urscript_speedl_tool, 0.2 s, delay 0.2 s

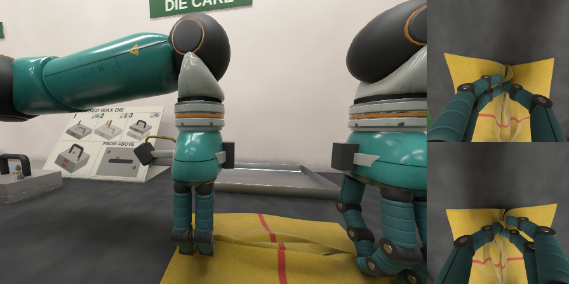R 187 150 156, 0 100 -1, -14 -1 -99, 1, tips 0 -3 144, 12 21 145, -12 9 148. L -16 150 172, 0 100 -2, 16 2 99, 0, tips 0 16 144, 12 0 145, -12 2 146. Base. Camera 178, 0 10 99, 100 0 0

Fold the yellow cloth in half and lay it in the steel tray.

speedl(in_tool([-0.006, 0.000, -0.089, 0.03, 0.01, -0.07]), a=5) # right
rq_move(255) # right
set_thumb([0.000, 0.000, 0.000]) # right
set_index([0.000, 0.000, 0.000]) # right
set_middle([0.000, 0.000, 0.000]) # right
speedl(in_tool([-0.005, 0.002, -0.085, -0.05, 0.01, -0.13]), a=5) # left
rq_move(254) # left
set_thumb([0.000, 0.000, 0.000]) # left
set_index([0.000, 0.000, 0.000]) # left
set_middle([0.000, 0.005, 0.000]) # left
set_base([0.000, 0.000, 0.00])
